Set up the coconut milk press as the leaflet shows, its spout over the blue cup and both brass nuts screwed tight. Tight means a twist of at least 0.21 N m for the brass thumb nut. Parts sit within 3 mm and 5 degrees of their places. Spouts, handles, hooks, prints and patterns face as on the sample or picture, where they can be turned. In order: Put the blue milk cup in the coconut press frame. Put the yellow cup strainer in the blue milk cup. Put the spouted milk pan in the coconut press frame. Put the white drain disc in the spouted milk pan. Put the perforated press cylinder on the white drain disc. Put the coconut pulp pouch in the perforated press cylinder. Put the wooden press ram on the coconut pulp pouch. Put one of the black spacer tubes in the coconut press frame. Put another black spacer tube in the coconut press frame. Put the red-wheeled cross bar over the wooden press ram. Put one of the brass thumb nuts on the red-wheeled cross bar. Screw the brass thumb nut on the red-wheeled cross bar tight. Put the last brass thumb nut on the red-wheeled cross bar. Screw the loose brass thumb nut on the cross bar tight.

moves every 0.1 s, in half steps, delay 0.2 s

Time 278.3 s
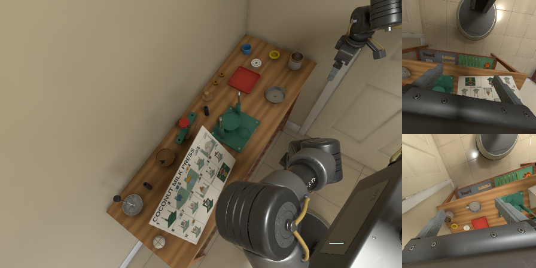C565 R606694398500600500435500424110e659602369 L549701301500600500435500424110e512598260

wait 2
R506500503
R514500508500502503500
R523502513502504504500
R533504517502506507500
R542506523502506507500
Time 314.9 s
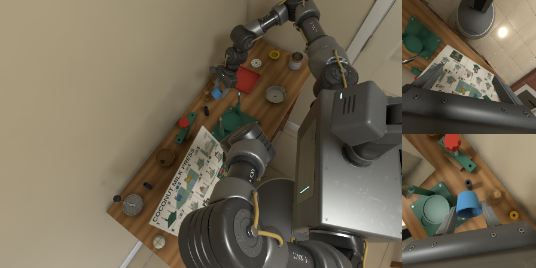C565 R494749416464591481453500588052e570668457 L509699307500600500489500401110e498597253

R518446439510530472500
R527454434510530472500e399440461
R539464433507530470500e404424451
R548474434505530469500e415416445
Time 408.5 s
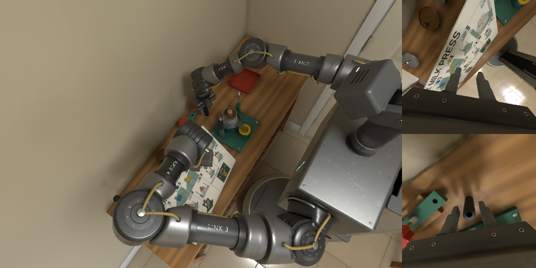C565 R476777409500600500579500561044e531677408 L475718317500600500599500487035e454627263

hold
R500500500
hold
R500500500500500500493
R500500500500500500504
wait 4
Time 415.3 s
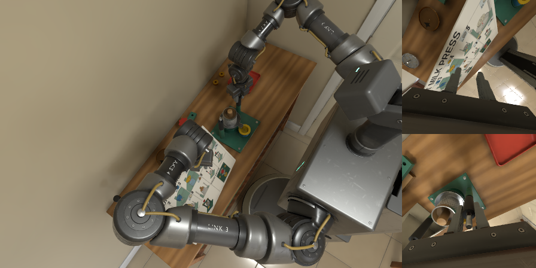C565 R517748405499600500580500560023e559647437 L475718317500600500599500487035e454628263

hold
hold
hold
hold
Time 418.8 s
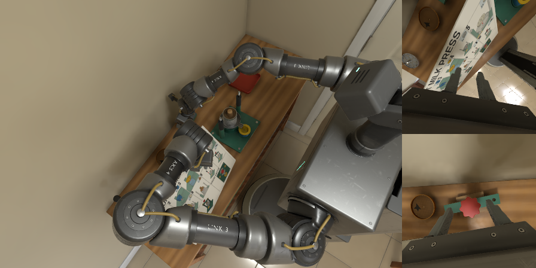C565 R449759387469594515543500590074e524667393 L475718317500600500599500487035e454627263

R500546500e502546496
R500538500e502548499
R500526500
R500514500
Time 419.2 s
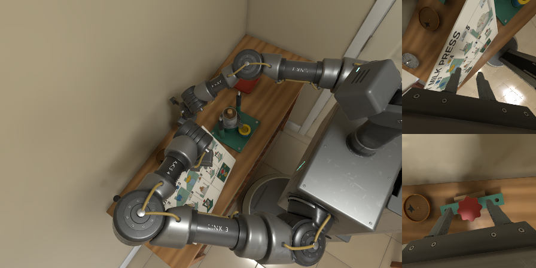C565 R449768387469594515543500590074e524675391 L475718317500600500599500487035e454628263

R502508499
hold
hold
R500500500500500500474
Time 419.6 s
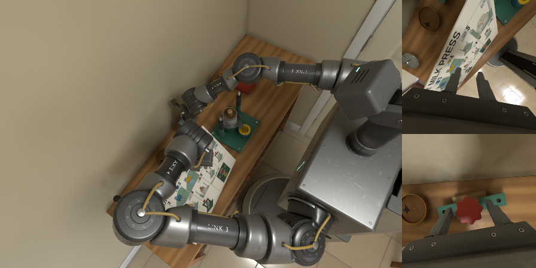C565 R449770387469594515543500590074e524677391 L475718317500600500599500487035e454627263

hold
hold
hold
hold
hold
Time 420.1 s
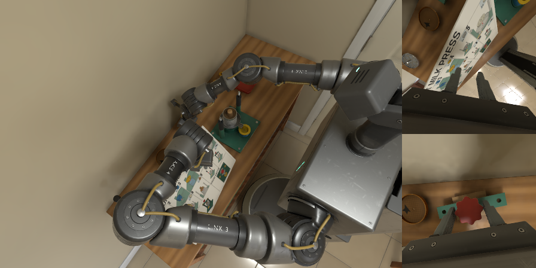C565 R449770387469594515543500590054e524677391 L475718317500600500599500487035e454628263

R500500500500500500492
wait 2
R500486500
R503468500
R511440501
R526420499
R544404499
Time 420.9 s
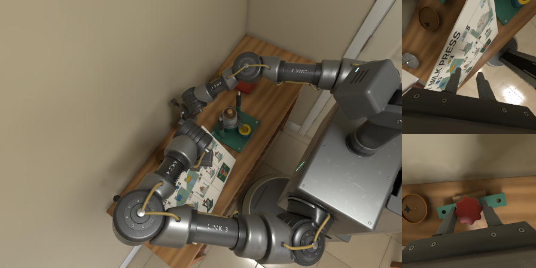C565 R449768387469594515543500590054e524675392 L475718317500600500599500487035e454628263

R560402499
R568404500500502500500
R571404500500506500500
R572406502500508500500
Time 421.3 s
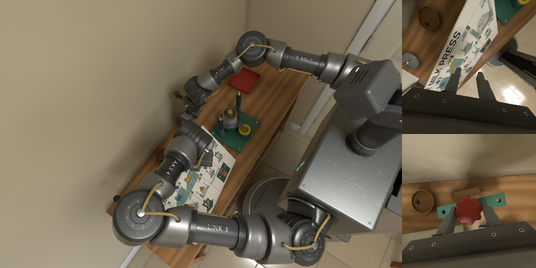C565 R456752387469594515543500590054e528662402 L475718317500600500599500487035e454628263

R572404502500508500500
R574406503500508500500e543418532
R574408503500510500500e545410522
R579412504500510500500e550402515
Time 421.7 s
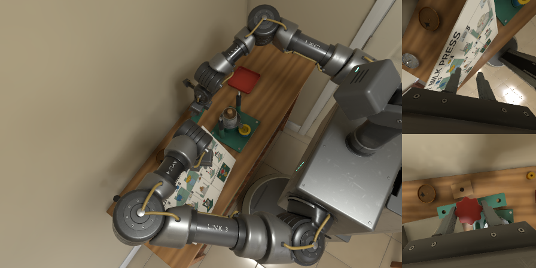C565 R472731387469594516548500588054e537644414 L475718317500600500599500487035e454628263

R586418503500510500500e557396509
R597434507499510498500e563402509
R601454508499508498500e560430515
R594486509500508497500
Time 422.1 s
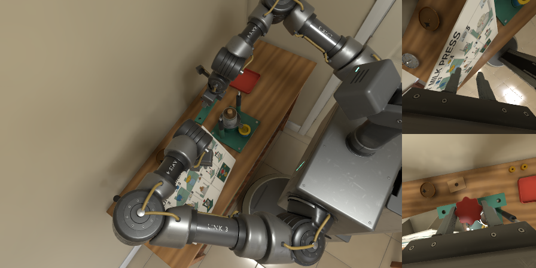C565 R487715388470594518553500585054e548625416 L475718317500600500599500487035e454628263

R576512506500506500500
R545528504
R520526502
R504516499
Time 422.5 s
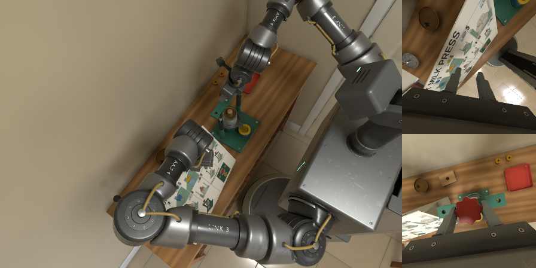C565 R504713390471594520557501582054e555621421 L475718317500600500599500487035e454628263

hold
hold
R503496500
hold
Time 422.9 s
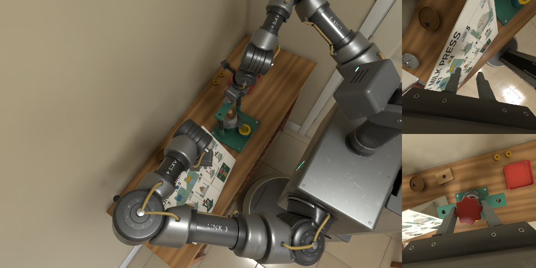C565 R505717390472594519557500582054e554623421 L475718317500600500599500487035e454627263

hold
hold
R500500497
R502506499
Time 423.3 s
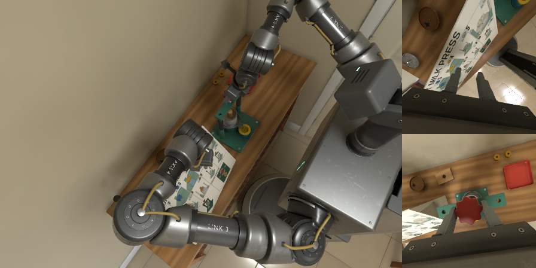C565 R506717390472594519557500582054e554623421 L475718317500600500599500487035e454627263

R502508499
R502510499
R502510499
R502510499
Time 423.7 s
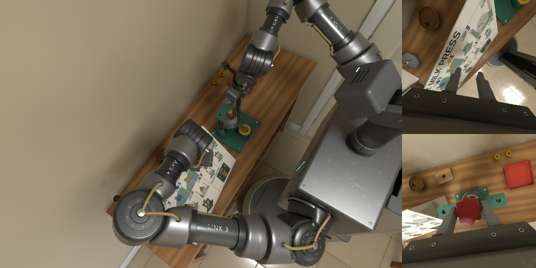C565 R506718390472594519557500582054e553624422 L475718317500600500599500487035e454627263

R502508499
R502508499
R502508499
R503508500
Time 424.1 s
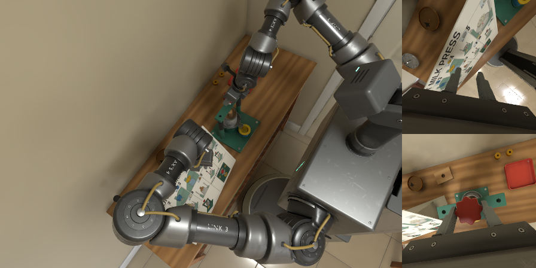C565 R506721390472594519557500582054e552626422 L475718317500600500599500487035e454627263

R500508500
R500508500
R500508500
R502508499
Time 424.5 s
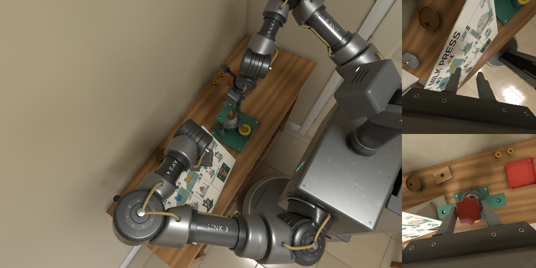C565 R506723390472594519557500582054e551628422 L475718317500600500599500487035e454627263

R502510499
R502510499
R502510499
R502508499
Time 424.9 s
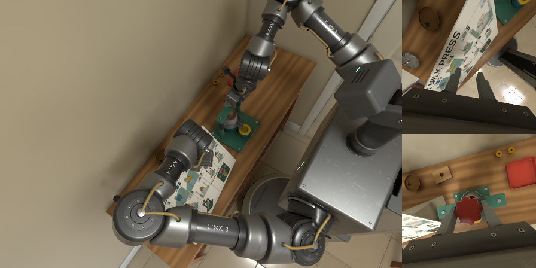C565 R506725390472594519557500582054e550630422 L475718317500600500599500487035e454627263

R502508499
R500508500
R500506500
R500506500500500500514
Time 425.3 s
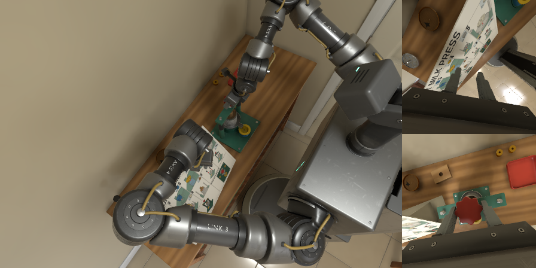C565 R506727390472594519557500582054e549632422 L475718317500600500599500487035e454627263

hold
hold
hold
hold
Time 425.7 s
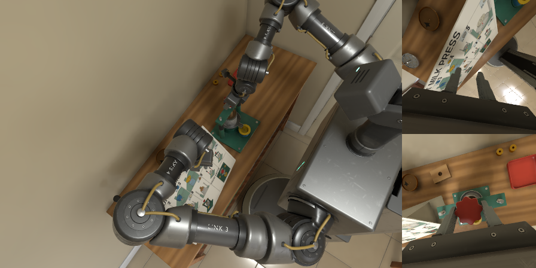C565 R506729390472594520558500582066e549632422 L475718317500600500599500487035e454627263

hold
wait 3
R502484499
R501466502500500497500
R496450514
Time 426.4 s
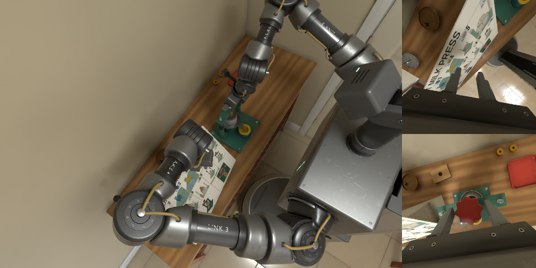C565 R506728390472594519557500582068e549632422 L475718317500600500599500487035e454628263

R490448532500502500483
R483464564501502502500
R477486593503500503500
R474514611504500505500
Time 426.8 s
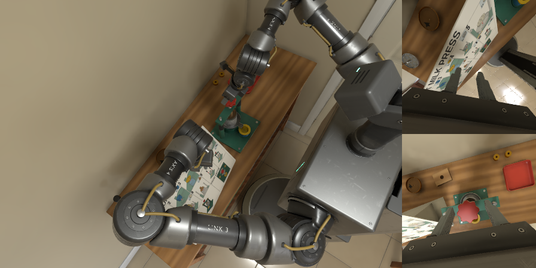C565 R504719395472594520558500581068e555627425 L475718316500600500599500487035e454627263

R477532612502500506500
R484548605504500505500e539544549
R490556600505500506500e535548544
R495564593505500506500e532554541
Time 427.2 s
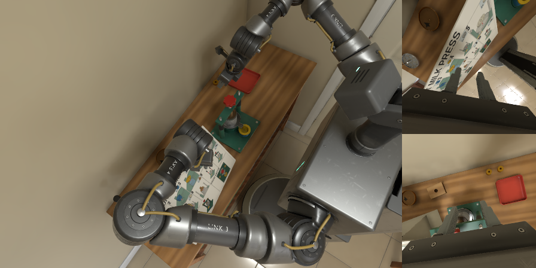C565 R499724417470593521558500582051e564634436 L475718317500600500599500487035e454628263

R500572589504500507500e535562541
R503578587502500506500e534564537
R504582585505500506500e530566532
R503582584505500506500e528562526
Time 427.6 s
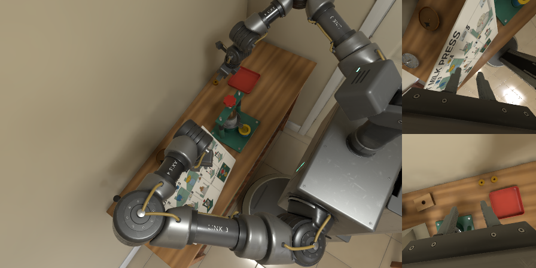C565 R499738435467591524558500582051e570646444 L475718316500600500599500487035e454628263

R502580582505500506500
R500580584502500506500
R496578582502500506500e523578517
R494580586504500507500
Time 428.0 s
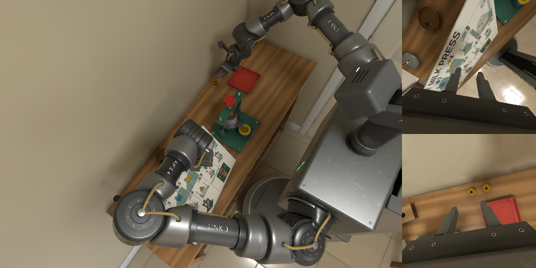C565 R499753452464589526558500582051e575658448 L475718317500600500599500487035e454628263

R490578582505500506500
R492576567504500505500
R492570546504500505500
R495552525
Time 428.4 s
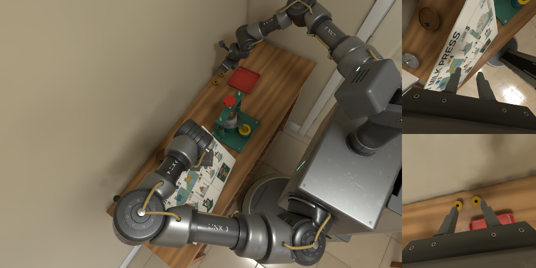C565 R498769468461588528558499581051e576672449 L475718317500600500599500487035e454627263

R495534510
R497516500
hold
hold
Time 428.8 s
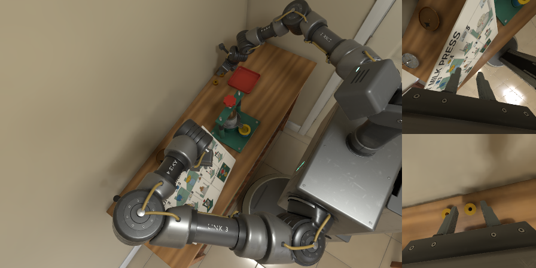C565 R497777472460587529558499581051e575678448 L475718317500600500599500487035e454627263

hold
R499510498
R500522500498498501500
R500534500
R500536500
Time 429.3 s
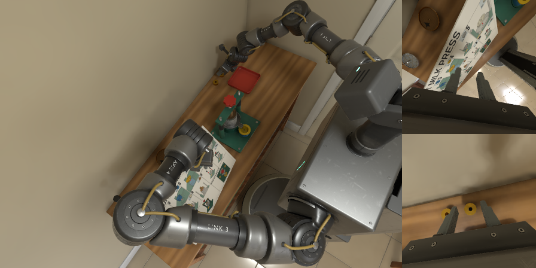C565 R497778471460587529558499581051e575680447 L475718317500600500599500487035e454627263

R500532497
R499520498
R499512498
R500506500
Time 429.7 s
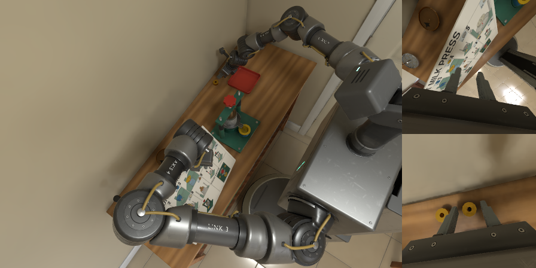C565 R497785471459587528557500582051e574684446 L475718317500600500599500487035e454627263

hold
hold
R500500500500500500475
hold
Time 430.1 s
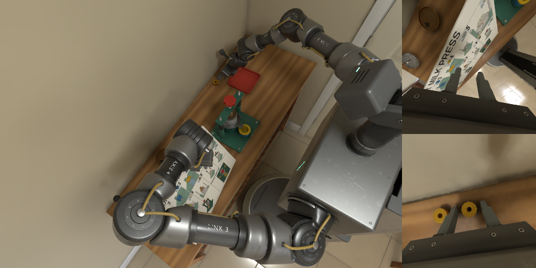C565 R497786471459587528557500582051e573685446 L475718317500600500599500487035e454627263

hold
hold
hold
hold
R500500500500500500492
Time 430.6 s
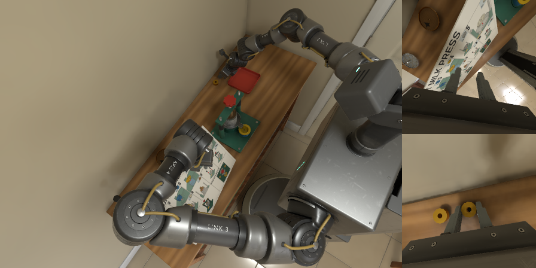C565 R497786471459587528557500582031e573685446 L475718317500600500599500487035e454627263

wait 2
R500480497500496500500
R501458489500490500500
R500434466500478500500
R499420438500466500500e535448523
R497416416500460500500e535448520
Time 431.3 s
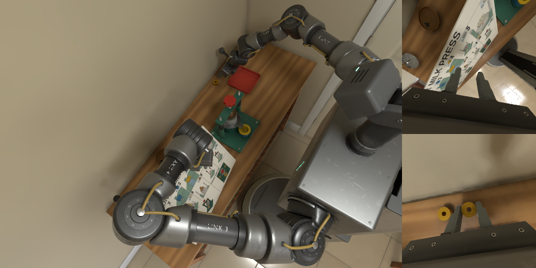C565 R497779469457587526551500586031e576680448 L475718317500600500599500487035e454627263

R497422403500458500500e524448513
R493428399499458498500
R490428398499456498500
R484426398500456500500
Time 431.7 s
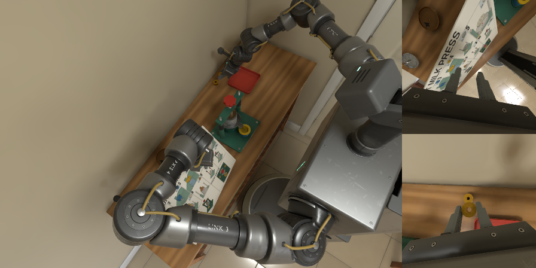C565 R497764451452587513526500597031e581669451 L475718317500600500599500487035e454628263

R484426398500456500500
R484424398499458498500
R481424401499458498500
R478424400500458500500
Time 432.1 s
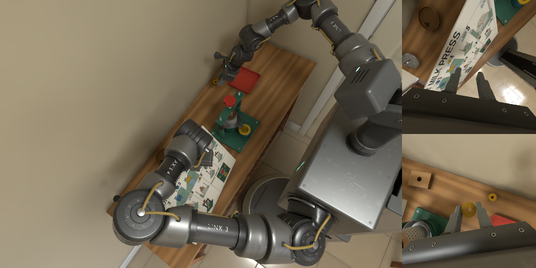C565 R494749432450587499497500600031e580660450 L475718317500600500599500487035e454627263

R480426402500458500500e469446479
R483426399500456500500e467446476
R487430398499458498500e468448475
R492434391497458500500e467456473
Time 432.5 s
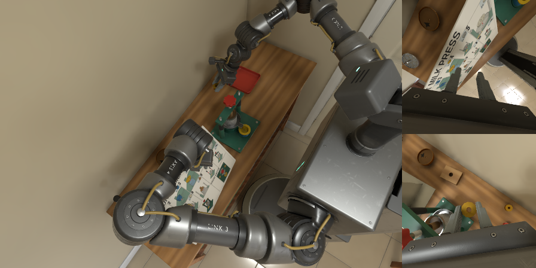C565 R490735412453587485469499595031e575649447 L475718317500600500599500487035e454627263

R501444389500458500500e465460472
R511456386500456500500e465468472
R522476387500458500500e467478473
R527498399497464500500e468494477
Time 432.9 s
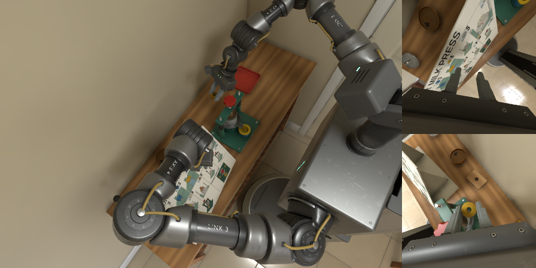C565 R490723390459587472443499582031e568641441 L475718317500600500599500487035e454627263

R525516416497468500500
R517528449499478498500
R511528475500486500500
R503518495
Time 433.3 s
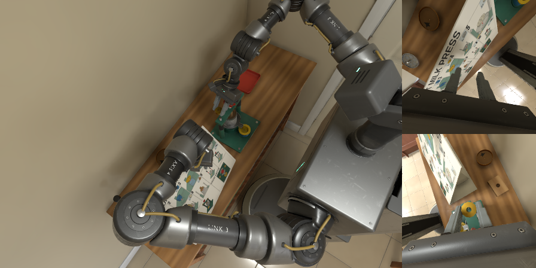C565 R494725373467587463426500568031e561642437 L475718316500600500599500487035e454627263

hold
R500500500
hold
hold
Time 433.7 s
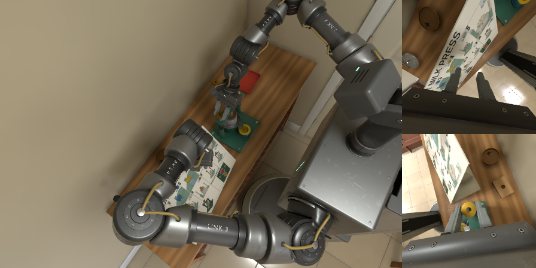C565 R495728373467587462425500566031e561643437 L475718317500600500599500487035e454627263

R500502500
R500506500
R500510500
R500510500
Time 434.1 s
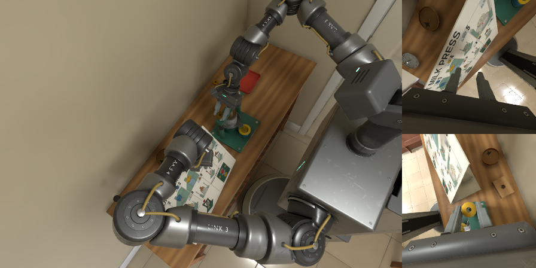C565 R495728373467587463425500566031e560644437 L475718317500600500599500487035e454627263

R502510499
R502510499
R502512499
R501512502
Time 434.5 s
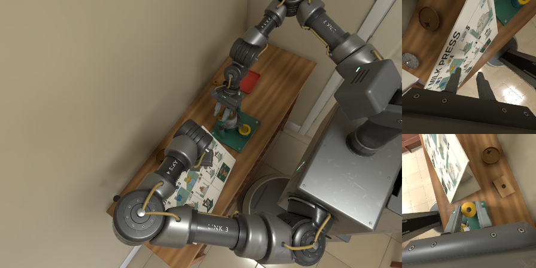C565 R495730372467587463425500566031e560645437 L475718317500600500599500487035e454627263

R500500500
hold
hold
hold
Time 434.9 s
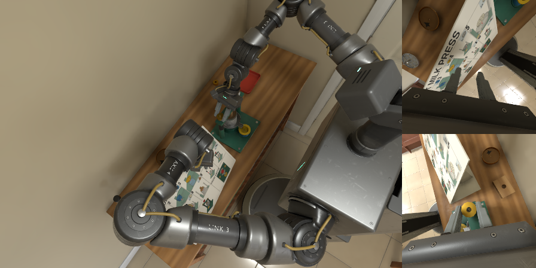C565 R495730372467587463425500566031e560646437 L475718317500600500599500487035e454628263

hold
hold
R501498502
R501494502
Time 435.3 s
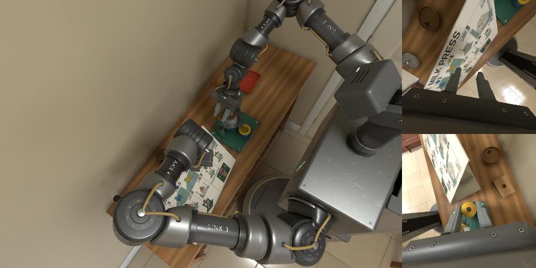C565 R495730372467587463425500566031e560646437 L475718317500600500599500487035e454627263

R500488500498500501500
R500484500
R500486500
hold
hold
